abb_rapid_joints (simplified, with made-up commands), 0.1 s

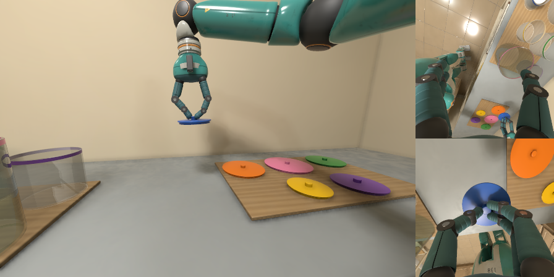R joints 100 61 -69 80 -80 103 -17, 526 -243 1084, -3 -3 -100, -50 -86 4, 6, tips 0 -11 143, 12 12 145, -12 11 145. L joints 133 79 -83 94 -55 112 44, 388 268 1271, 0 0 -100, 100 -8 0, 126, tips 0 75 145, 12 -74 147, -12 -74 147. Torso joints 475. Base. Head -35 10. Camera 184 -53 1085, 81 -57 -18, -57 -82 0
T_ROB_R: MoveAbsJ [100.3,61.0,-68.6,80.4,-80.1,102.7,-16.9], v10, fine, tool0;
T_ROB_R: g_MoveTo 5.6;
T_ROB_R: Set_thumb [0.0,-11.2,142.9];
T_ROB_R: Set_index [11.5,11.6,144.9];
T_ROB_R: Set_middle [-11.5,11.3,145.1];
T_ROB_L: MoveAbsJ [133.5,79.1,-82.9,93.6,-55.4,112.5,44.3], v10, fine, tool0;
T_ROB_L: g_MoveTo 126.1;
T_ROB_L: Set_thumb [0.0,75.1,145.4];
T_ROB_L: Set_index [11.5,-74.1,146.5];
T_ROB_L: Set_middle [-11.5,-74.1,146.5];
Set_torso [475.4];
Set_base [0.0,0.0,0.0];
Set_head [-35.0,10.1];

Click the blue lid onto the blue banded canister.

T_ROB_R: MoveAbsJ [102.0,56.5,-68.9,75.6,-80.9,103.1,-17.0], v200, fine, tool0;
T_ROB_R: g_MoveTo 0.0;
T_ROB_R: Set_thumb [0.0,3.6,135.6];
T_ROB_R: Set_index [11.5,0.3,140.4];
T_ROB_R: Set_middle [-11.5,-1.4,139.9];
T_ROB_L: MoveAbsJ [133.5,79.1,-82.9,93.7,-55.4,112.4,44.3], v10, fine, tool0;
Set_base [0.1,0.1,0.0];
